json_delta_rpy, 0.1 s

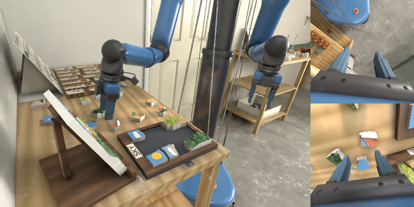R 555 -285 63, 10 -13 -99, 62 78 -4, 61. L 219 235 91, 0 0 -100, 0 100 0, 60. Base. Camera 1062 122 416, -83 -35 -44, -41 91 5

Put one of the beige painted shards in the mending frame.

{"right": {"position": {"x": 0.2, "y": -26.5, "z": 0.0}, "rotation": {"roll": -0.3, "pitch": -0.3, "yaw": -1.1}}}
